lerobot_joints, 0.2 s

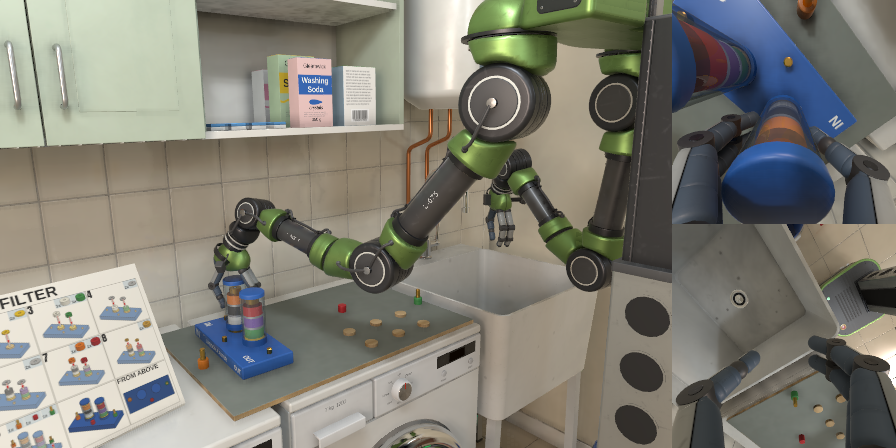R joints 7 1 137 -14 -99 -165, 443 -295 191, 0 0 -100, -87 49 0, 52, tips 0 -35 145, 12 34 147, -12 34 146. L joints 18 32 76 -14 -71 -159, 672 439 109, -2 0 -100, 78 62 -1, 49, tips 0 32 145, 12 -35 147, -12 -34 146. Torso joints 671. Base. Camera -408 932 546, 78 -59 -21, -60 -80 -3
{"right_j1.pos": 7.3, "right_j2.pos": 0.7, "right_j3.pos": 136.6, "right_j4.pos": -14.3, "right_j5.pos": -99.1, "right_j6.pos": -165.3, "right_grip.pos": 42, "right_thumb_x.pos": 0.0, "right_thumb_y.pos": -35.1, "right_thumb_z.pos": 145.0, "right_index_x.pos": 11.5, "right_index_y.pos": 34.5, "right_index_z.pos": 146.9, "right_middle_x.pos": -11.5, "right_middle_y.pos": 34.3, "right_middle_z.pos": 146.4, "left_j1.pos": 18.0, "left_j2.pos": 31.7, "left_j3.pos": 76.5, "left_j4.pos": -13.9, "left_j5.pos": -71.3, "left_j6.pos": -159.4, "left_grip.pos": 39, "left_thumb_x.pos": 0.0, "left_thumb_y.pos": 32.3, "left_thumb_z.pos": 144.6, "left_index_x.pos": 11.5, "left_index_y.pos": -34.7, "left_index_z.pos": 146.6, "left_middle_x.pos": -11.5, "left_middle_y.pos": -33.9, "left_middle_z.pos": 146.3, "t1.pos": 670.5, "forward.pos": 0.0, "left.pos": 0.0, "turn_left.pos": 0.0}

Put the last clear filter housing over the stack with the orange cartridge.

{"right_j1.pos": 7.3, "right_j2.pos": 0.8, "right_j3.pos": 136.6, "right_j4.pos": -14.3, "right_j5.pos": -99.1, "right_j6.pos": -165.3, "right_grip.pos": 42, "right_thumb_x.pos": 0.0, "right_thumb_y.pos": -35.3, "right_thumb_z.pos": 145.0, "right_index_x.pos": 11.5, "right_index_y.pos": 35.3, "right_index_z.pos": 146.9, "right_middle_x.pos": -11.5, "right_middle_y.pos": 34.6, "right_middle_z.pos": 146.5, "left_j1.pos": 17.9, "left_j2.pos": 31.5, "left_j3.pos": 77.5, "left_j4.pos": -14.0, "left_j5.pos": -71.5, "left_j6.pos": -159.4, "left_grip.pos": 40, "left_thumb_x.pos": 0.0, "left_thumb_y.pos": 33.8, "left_thumb_z.pos": 144.6, "left_index_x.pos": 11.5, "left_index_y.pos": -36.3, "left_index_z.pos": 146.6, "left_middle_x.pos": -11.5, "left_middle_y.pos": -35.5, "left_middle_z.pos": 146.3, "t1.pos": 670.4, "forward.pos": 0.0, "left.pos": -0.1, "turn_left.pos": 0.0}
